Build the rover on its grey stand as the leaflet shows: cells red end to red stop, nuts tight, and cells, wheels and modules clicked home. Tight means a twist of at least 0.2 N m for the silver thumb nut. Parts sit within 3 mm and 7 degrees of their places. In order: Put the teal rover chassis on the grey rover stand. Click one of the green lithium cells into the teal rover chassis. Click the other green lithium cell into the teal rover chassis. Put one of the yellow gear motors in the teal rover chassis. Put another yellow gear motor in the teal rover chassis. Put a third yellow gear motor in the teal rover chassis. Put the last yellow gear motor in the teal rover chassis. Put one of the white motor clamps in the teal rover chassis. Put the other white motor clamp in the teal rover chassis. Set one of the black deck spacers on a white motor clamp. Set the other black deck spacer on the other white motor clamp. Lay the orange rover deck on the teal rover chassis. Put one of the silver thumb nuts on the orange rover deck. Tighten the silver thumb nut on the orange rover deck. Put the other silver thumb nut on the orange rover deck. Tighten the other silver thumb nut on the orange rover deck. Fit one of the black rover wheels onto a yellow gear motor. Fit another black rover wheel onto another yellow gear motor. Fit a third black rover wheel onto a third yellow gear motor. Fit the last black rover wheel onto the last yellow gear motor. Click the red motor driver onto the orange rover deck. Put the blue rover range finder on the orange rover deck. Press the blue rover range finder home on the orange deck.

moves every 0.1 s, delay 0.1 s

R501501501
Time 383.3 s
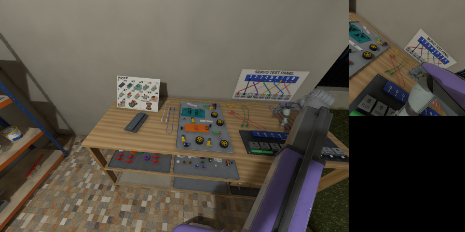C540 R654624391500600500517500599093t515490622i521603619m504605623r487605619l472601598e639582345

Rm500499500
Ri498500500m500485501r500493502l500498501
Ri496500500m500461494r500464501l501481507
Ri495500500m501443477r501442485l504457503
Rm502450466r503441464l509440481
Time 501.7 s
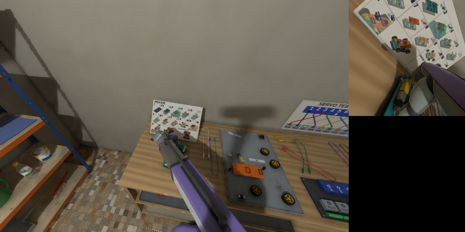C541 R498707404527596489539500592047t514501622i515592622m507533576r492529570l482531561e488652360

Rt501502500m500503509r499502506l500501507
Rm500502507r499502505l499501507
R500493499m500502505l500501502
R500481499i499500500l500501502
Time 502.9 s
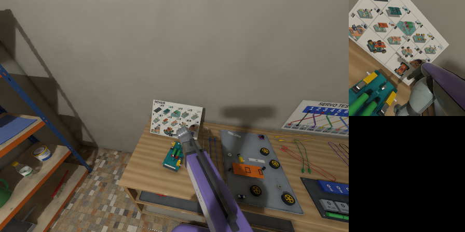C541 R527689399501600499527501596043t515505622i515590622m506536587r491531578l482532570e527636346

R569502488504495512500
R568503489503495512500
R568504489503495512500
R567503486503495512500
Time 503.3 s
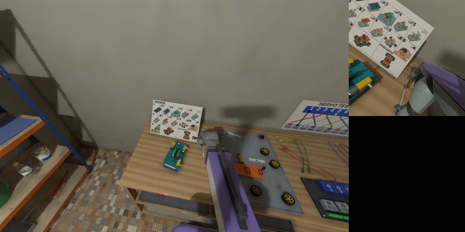C541 R554691395484599503520501598043t515505622i515590622m506536587r491531578l482532570e557638340

R567503485503495512500
R566504486502495512500
R567504487502495512500
R567504487502495512500
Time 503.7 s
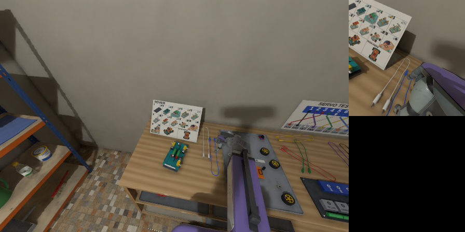C541 R580692389467594504513500599043t515505622i515590622m506536587r491531578l482532570e587641336

R568506487501495512500
R567508488501495512500
R564509489501495512500
R559511489501495511500
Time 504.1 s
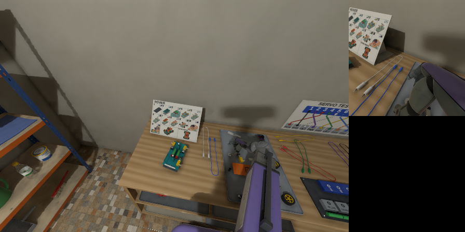C541 R606695385451587503506499600043t515505622i515590622m506536587r491531578l482532570e617648335

R550515491500495510500
R538519493500496509500
R525519495500497507500
R511517497
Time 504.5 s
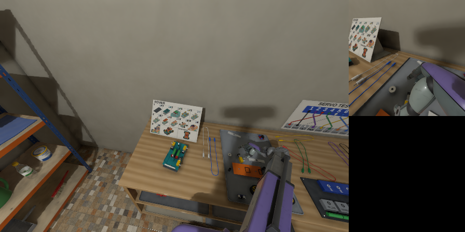C541 R623702382439580501500499600043t515505622i515590622m506536587r491531578l482532570e638657336

R503512499499499501500
hold
hold
hold
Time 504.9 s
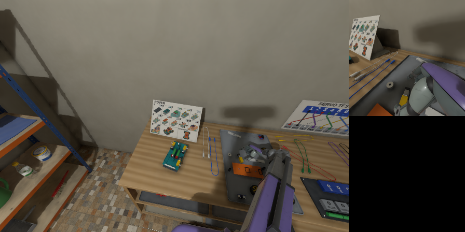C541 R623705382439579500499500600043t515505622i515590622m506536587r491531578l482532570e640660336

hold
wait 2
R499510498
R499521497500499500500
R500526498
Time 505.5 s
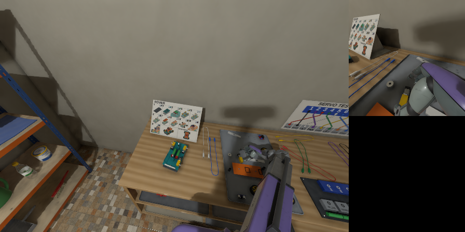C541 R623709381439579499499500600043t515505622i515590622m506536587r491531578l482532570e640664336

R500522499500499500500
R500513499
hold
hold
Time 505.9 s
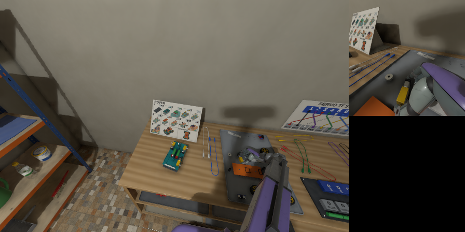C541 R623715381438579499498500600043t515505622i515590622m506536587r491531578l482532570e640669337

Rt500501500i500498500
Rt500505500i500495501
Rt500508500i500492501
Rt500508500
Rt500504500i500488500m501500498r500500499l501500500
Rt501512499i501480500m501498496r500499496l501499496
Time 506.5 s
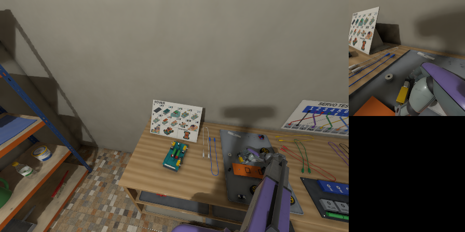C541 R623715381439579499498500600037t515509622i515586623m506536587r491531578l482532570e640669337

Rt501519498i502476499m500498496l502499496
Rt501522498i502480499m500498496r500499496l502499496
Rt501523497i501480498m500498496r500499496l502500496
Rt501522497m500498496r500499496l501500496
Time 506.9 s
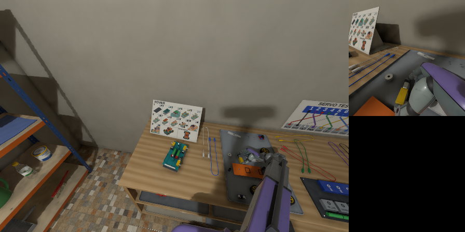C541 R623715381439579499498500600036t515507622i516581623m506534582r491530574l483531565e640669337

Rt501521497m500499496r500499496l501499496
Rm500499496r500499496l501499496
R499493501501500498500m500499496r500499496
R498482504501501493500m500499496r500499496l500500498
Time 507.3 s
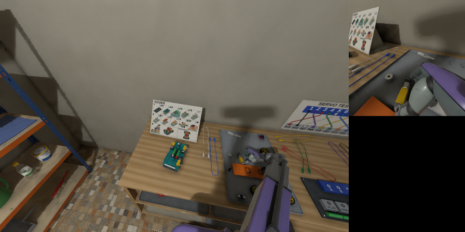C541 R623715381439579499498500600034t516508622i514582623m507532577r492529570l484530560e640668337

R496476510500502485500t500520497m500499496r500500496
R494479516500503477500
R493483521500504471500m500500498r500500496l500501499
R493486523500505468500
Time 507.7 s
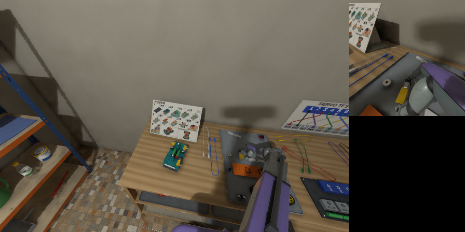C541 R622708386459591500501500600034t515508622i514582623m507531573r492529567l483530558e627655340

R493488523499504468500m500501498
R493489523499504467500
R493491523499504467500
R493494523498504467500
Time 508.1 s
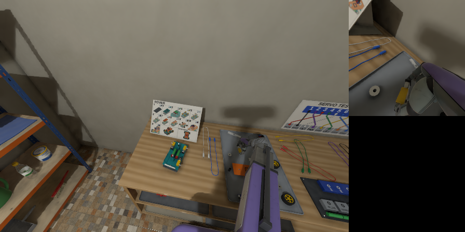C541 R621703396502600500507500600034t515508622i514582623m507532570r492528565l483531556e607647347

R493499524498505467500
R494504524497505468500
R495510523497504468500
R497516522496503470500
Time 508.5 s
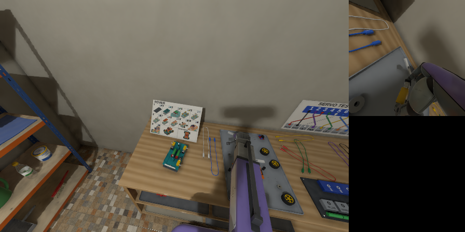C541 R621703405544590494514500599034t515508622i514582623m507532570r492528565l483531556e587652358

R498520520497503473500
R499521516497503477500
R499518512498502482500
R500514508498501488500
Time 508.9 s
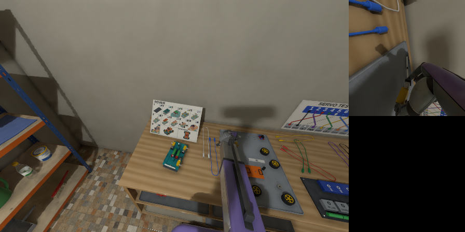C541 R621710413572569488517499598034t515508622i514582623m507532570r492528565l483531556e576666367

R500509504499501493500t499520497i503478498r500501498
hold
hold
R501500499
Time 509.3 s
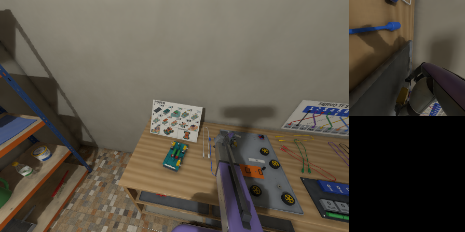C541 R621713414577562486518499598034t514508622i516582623m507532570r492529564l483531556e574670369

hold
Rt502519497
hold
R500500499
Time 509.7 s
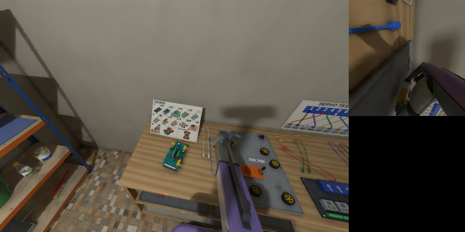C541 R621713414577562486518499598034t514508622i516582623m507532570r492529564l483531556e575670370

R501503498500501499500
R501505498501501499500
R501505498501501500500
R500504499
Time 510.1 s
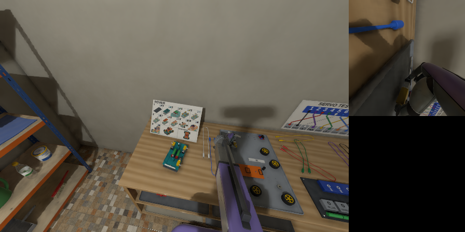C541 R622715414578562486519498598034t514508622i516582623m507532570r492529564l483531556e574672369

R500504499
R500504499t502520497
R500503499
R500502499
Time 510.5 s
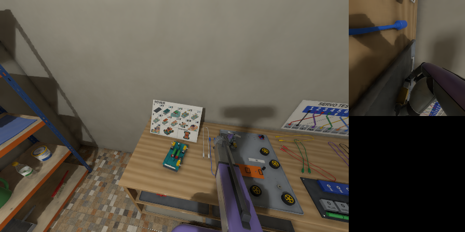C541 R621717414577562486520498598034t514508622i516582623m507532570r492529564l483531556e574674370

R501503499
R501503499t504520497i501479498
R501499499
hold
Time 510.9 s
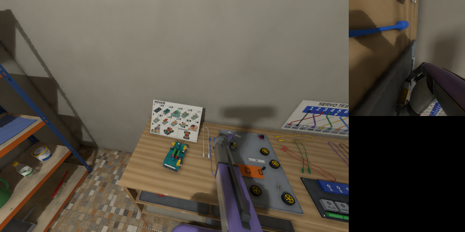C541 R621717414577562486520498598034t513508622i515582623m507532570r492529564l483531556e574674370

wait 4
Rt503513499i501486500r500500499
Rt501503500i500497500r500500499
Rt500499500i500501500r499500500l500500499
Rr499500500l500500499
Rt500499500r500500499l500500501
Rt501499500i500499500r501500500l500500501
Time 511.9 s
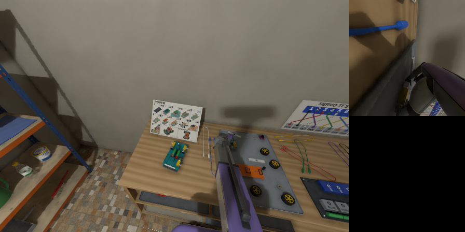C541 R621717414577562486520498598037t513506622i515585623m507532570r492529564l482531556e574674370

Rt501496500i500503500
Rt501493500i500509499m500501506r500500503l500501504
Rt502491499m500502509r499501506l500500506
Rt503493499i500504499m500502509l500500509
R501499499500500501500t503495499m500503509r500500506l500500505
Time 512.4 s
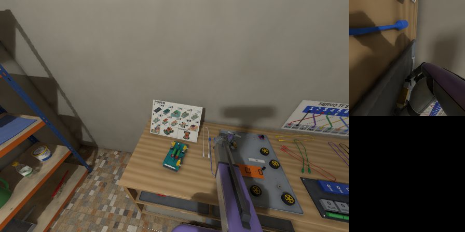C541 R621717414577562486520498598050t514499622i515593621m507533577r492529569l482531561e574674370

R501499499501500506500t503498500m500502507r500500506l500501507
R502498498503500513500m500502505l500501506
R504497497504499521500t503500500r500501503
R506496497505499526500t504501500
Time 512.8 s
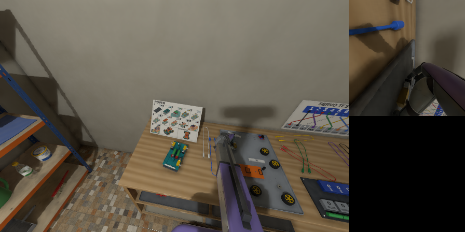C541 R622717414569571487520499598053t513496621i515593621m507536586r492530576l482532569e580669368

R507496497506499530500i500499500m500500501r499501501l500501502
R507496498506499531500t504502501
R508497498507499532500t504502501
R508498498507499532500t504502501
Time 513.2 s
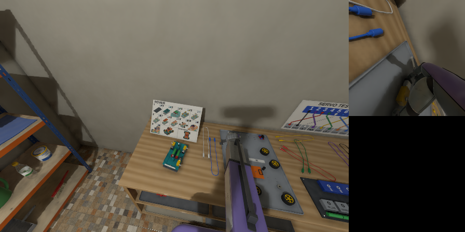C541 R623716413536593493519500598052t515497622i515592621m507536587r491531578l481532570e597660365

R508499498507499532500
R507500498506499532500t502502500
R507500498506499532500
R507500498506500532500t500502500
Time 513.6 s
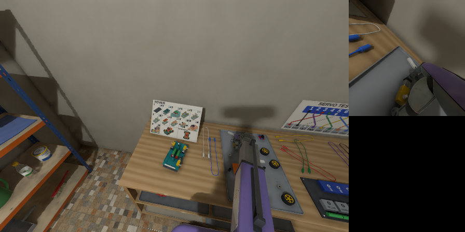C541 R624716413493600501518500598050t517499622i515592621m507536587r491531578l481532570e616660362

R508501498506500531500
R507502498506500528500t499501500
R506501498505500524500t498500500
R504501498504500519500
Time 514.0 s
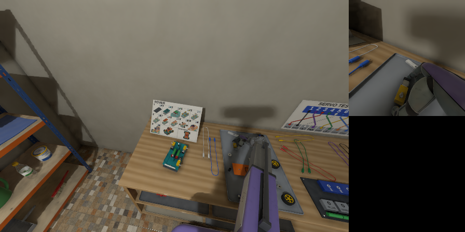C541 R625716413455589508518500598049t517500622i515592621m507536587r491531578l481532570e633667360

R502501499503500514500t498500500
R502501499502500509500t499503500i500487502
Rt499506500
Rt499510500
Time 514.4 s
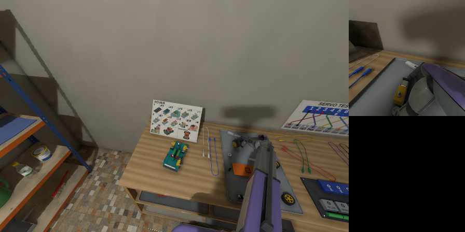C541 R626716413440579511518499598044t516501622i515585623m507536587r491531578l481532570e639671360

Rt499511500
Rt499504500l501500500
Rt499510500i501489500m500499496r501499496l501499497
Rt500517499i502480499m500498496l502499496
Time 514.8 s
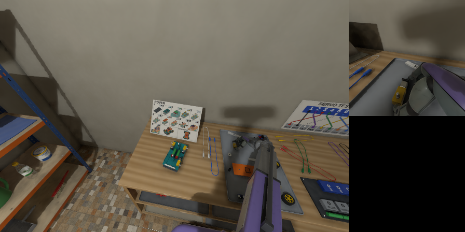C541 R626716413440579511518500598039t516505622i515582623m507536587r491531578l481532570e639671360

R499500499t500518499m500498496r500499496
Rt500520498i502479498m500498496r500499496l502500496
Rm500498496r500499496l502500496
Rm500499496r500499496l501499496
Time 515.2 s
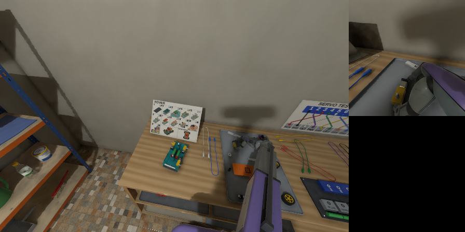C541 R626716413440579511518500598036t517506623i516580623m507534581r492530573l483531565e639671360

Ri501480498m500499496r500499496l501499496
Rm500499496r500499496l500499496
Rm500499496r500499496
R494491498500500499500m500499496r500499496l500500498
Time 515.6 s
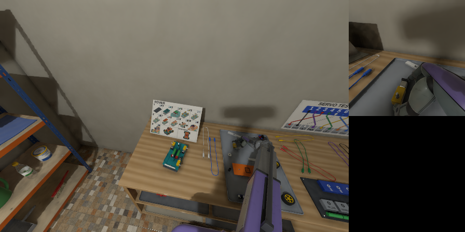C541 R625716413440579511518500598035t517506623i515580623m507532576r492528569l483530559e639671360

R486479496499500497500
R468472492499501492500m500500497r500500497l501501499
R449473488498502486500
R436475485497503483500
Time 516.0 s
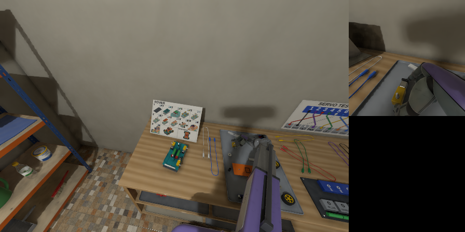C541 R617709411446584510519500598035t516506623i515581623m507532572r492528566l483531557e624660356

R432475484497503482500m500501498r500501498
R432476484496503482500
R432476484496502482500
R432476484496502482500
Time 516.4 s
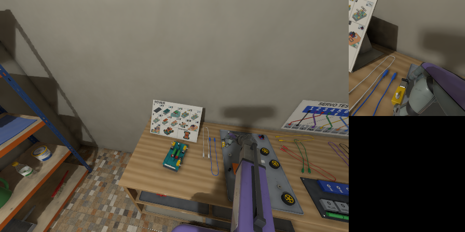C541 R591700405469595508523500597035t516506623i515581623m507533570r492528565l484531557e589646349

R433477485496502483500
R434478485496503483500
R434477485495503483500
R433477484495503482500
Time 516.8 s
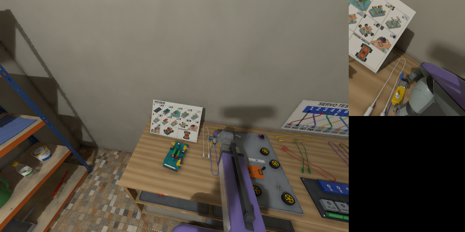C541 R565691398494600503526499596035t516506623i515581623m507533570r492529565l484531557e557636343

R433478485495503482500
R433478485495503483500
R433478485494503483500
R434479485493503483500
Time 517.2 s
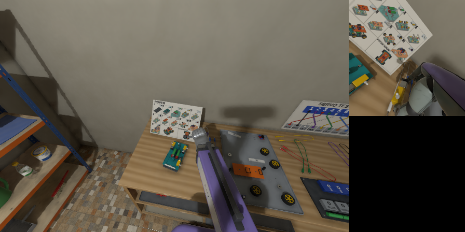C541 R538682392519598496530498595035t516506623i515581623m507533570r492529565l484531557e525629341

R434481485493503482500
R433485485493503482500t499519497r499500498
R431490485492503481500
R433504486491504479500
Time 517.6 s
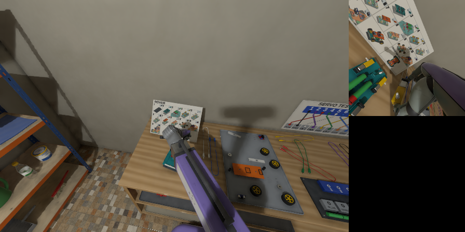C541 R512674386542590488533497594035t516506623i515581623m507533570r492528564l483531557e492627342

R436519486490504478500
R449537489490504480500
R466550493492503483500
R483553496493503487500
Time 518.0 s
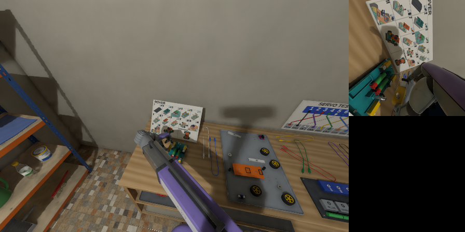C541 R490683381565572476537497593035t515507623i515581623m507533570r492528564l483531556e463644346

R493546498495502491500
R499535499497501495500
R500524499498501497500
R501513499
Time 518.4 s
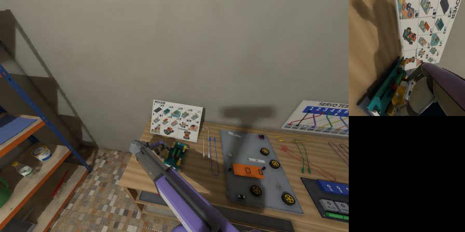C541 R487700380573562471539498592035t515507623i515581623m507533570r492528564l483531556e457661349

hold
hold
hold
hold
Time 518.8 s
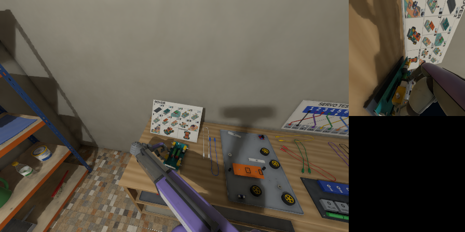C541 R487702380573561470540498592035t515507623i515581623m507533570r492528564l483531556e457662349

R501500499
R501502499500500501500
R501504499500500502500
R501504499
R501504499
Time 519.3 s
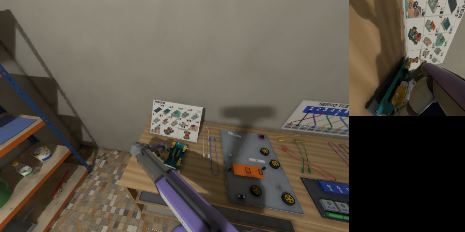C541 R487704380572562470540499592035t515507623i515581623m507533570r492528564l483531556e458662350

R501504499
R501503499
R501502499
R501502499
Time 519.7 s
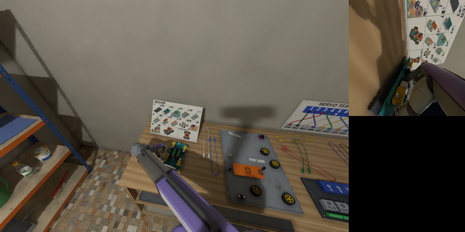C541 R487705380572562470540499592035t515507623i515581623m507533570r492528564l483531556e458664350

R501502499
R500502499
R500502499
R501502499
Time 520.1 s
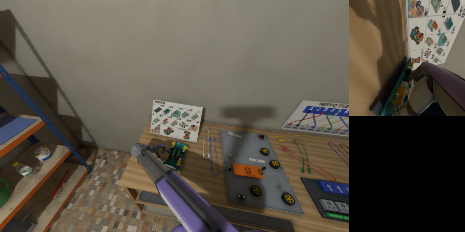C541 R487706380572562470540499592035t515507623i515581623m507533570r492528564l483531556e458665350

R501501499
R501501499
hold
Rt501519498
